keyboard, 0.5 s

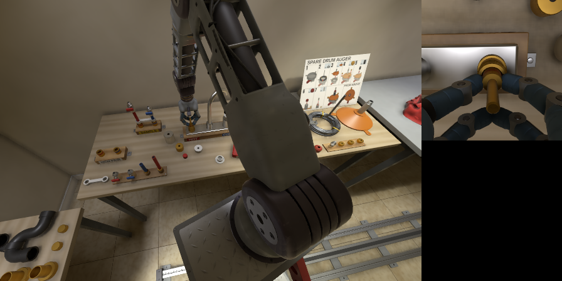R -108 624 591, 0 100 0, -98 0 -19, 14, tips 19 -14 147, 18 16 147, -18 6 143, -18 -6 143. Base. Head -28 54. Camera 721, 0 81 59, 100 0 0

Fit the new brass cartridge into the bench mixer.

> f2 e1 x13 thumb 0 -14 5 index 0 20 7 middle 0 9 4 ring 0 -8 3
